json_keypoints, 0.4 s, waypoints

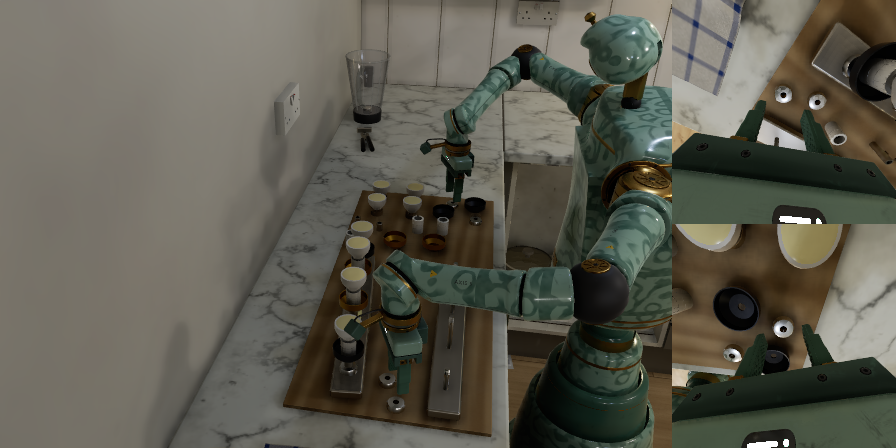R 400 -280 962, 1 0 -100, 38 -92 0, 50. L 455 493 993, -1 0 -100, 37 -93 0, 50. Base. Camera 373 1375 1821, 18 -84 -51, -98 -20 -1
{"right": {"points": [399.0, -279.7, 1082.4, 386.3, -247.8, 962.2, 413.2, -312.2, 962.5]}, "left": {"points": [456.8, 493.4, 1113.3, 468.4, 460.4, 993.3, 442.5, 525.2, 993.3]}, "base": [0.0, 0.0, 0.000]}

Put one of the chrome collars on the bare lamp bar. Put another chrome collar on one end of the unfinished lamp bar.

{"right": {"points": [399.0, -279.9, 1082.3, 386.3, -248.0, 962.2, 413.1, -312.4, 962.5]}, "left": {"points": [457.1, 495.8, 1083.1, 470.7, 463.7, 963.1, 443.6, 528.0, 963.1]}}
